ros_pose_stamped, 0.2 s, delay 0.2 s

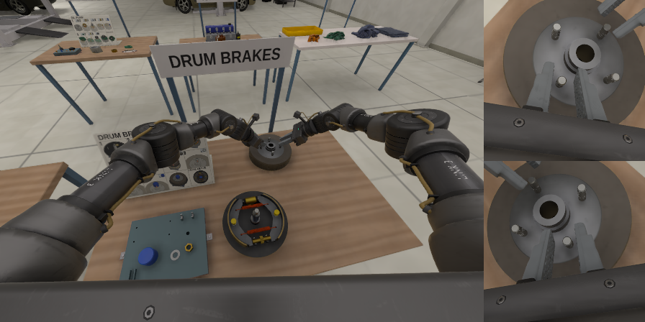R 707 -215 76, 20 67 -72, 95 -30 -1, 25. L 703 -111 78, 37 -59 -72, -84 -54 0, 25. Base. Head -1 51. Camera 126 -2 644, 63 -1 -78, -2 -100 0
right_pose: {position: {x: 0.7072, y: -0.2147, z: 0.0762}, orientation: {x: -0.747, y: -0.548, z: -0.301, w: 0.226}}
right_gripper: {position: 0.0250}
left_pose: {position: {x: 0.7027, y: -0.1108, z: 0.0778}, orientation: {x: 0.813, y: -0.445, z: 0.328, w: 0.181}}
left_gripper: {position: 0.0248}
base: {forward: 0.0000, left: 0.0000, turn_left: 0.000}
head: {pan: -0.020, tilt: 0.891}

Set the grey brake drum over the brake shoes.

right_pose: {position: {x: 0.7079, y: -0.2145, z: 0.0549}, orientation: {x: -0.747, y: -0.548, z: -0.301, w: 0.225}}
left_pose: {position: {x: 0.7027, y: -0.1117, z: 0.0569}, orientation: {x: 0.813, y: -0.446, z: 0.329, w: 0.180}}
base: {forward: 0.0002, left: 0.0000, turn_left: 0.000}
